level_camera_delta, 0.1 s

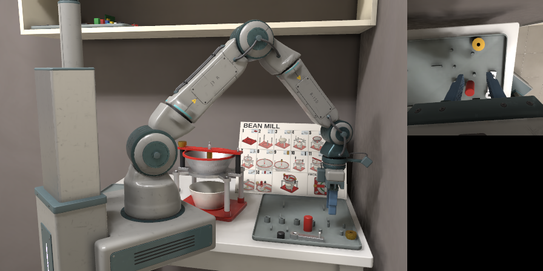R 370 405 1089, -1 100 0, -20 0 -98, 43. Base. Camera 495, 0 17 98, 100 0 0

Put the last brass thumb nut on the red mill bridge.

R539526482500501499500 B500500500
